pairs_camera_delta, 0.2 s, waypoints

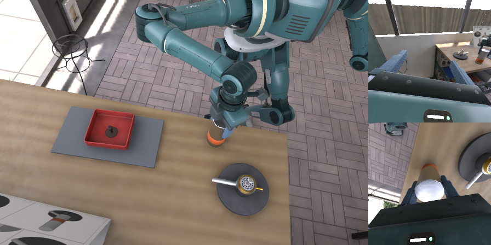R 107 8 706, -6 50 86, 44 79 -43, 55. L 700 -165 655, -43 80 -41, -89 -29 36, 110. Base. Camera 1504, 6 -50 -86

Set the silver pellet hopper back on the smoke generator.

R: position x=+1 y=-10 z=-16 rotation rx=+0.1 ry=-1.1 rz=-1.9 grip=-10 | base forward=+0 left=+0 turn_left=+0.0
